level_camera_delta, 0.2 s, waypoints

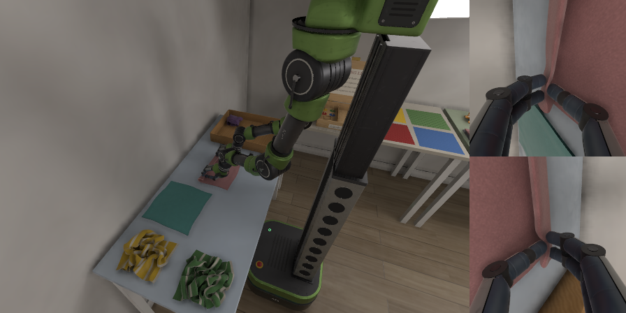R -100 928 1075, -75 59 29, -55 -81 21, 0, tips 0 -9 144, 12 6 147, -12 7 147. L -166 928 900, -75 59 29, 55 81 -21, 1, tips 0 7 146, 12 -11 148, -12 -10 147. Base. Camera 1760, 0 66 75, 100 0 0

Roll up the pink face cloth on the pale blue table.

R505500499493500481523t500486501i500516499m500515500 L504500498493500481522t500515499i500489498m500488499 B500500501
